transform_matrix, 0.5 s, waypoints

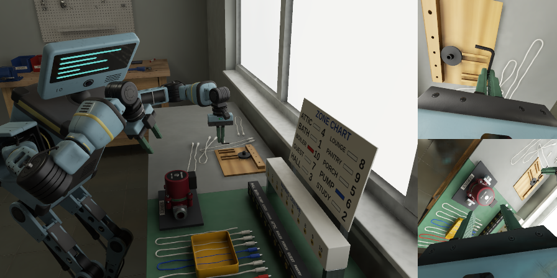R 465 -81 287, 19 40 -90, 3 91 41, 57. L 537 391 104, 3 -9 -100, -91 -42 1, 4. Base. Camera 992 -971 737, -32 86 -40, 94 34 -4
right matrix: -0.981 0.029 0.193 0.465 0.104 0.912 0.396 -0.081 -0.164 0.408 -0.898 0.287; gripper: 0.057
left matrix: 0.417 -0.908 0.034 0.537 -0.904 -0.418 -0.087 0.391 0.093 0.006 -0.996 0.104; gripper: 0.004
base: 0.000 0.000 0.000

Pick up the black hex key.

right matrix: -0.964 0.015 0.265 0.473 0.163 0.822 0.546 -0.067 -0.210 0.570 -0.795 0.303; gripper: 0.030
left matrix: 0.129 -0.989 0.077 0.520 -0.881 -0.150 -0.449 0.220 0.455 -0.010 -0.890 0.159; gripper: 0.000
